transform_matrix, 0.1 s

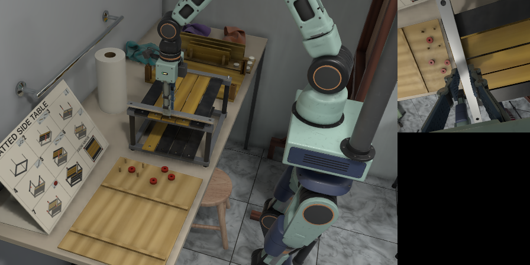R 482 -3 216, 0 0 -100, 1 -100 0, 21. Camera 135 1094 1049, 17 -76 -63, -96 -27 7
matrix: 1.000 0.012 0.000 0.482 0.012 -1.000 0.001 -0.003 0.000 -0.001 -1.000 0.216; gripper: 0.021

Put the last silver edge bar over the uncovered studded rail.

matrix: 1.000 0.013 -0.001 0.482 0.013 -1.000 0.001 -0.003 -0.001 -0.001 -1.000 0.210; gripper: 0.015
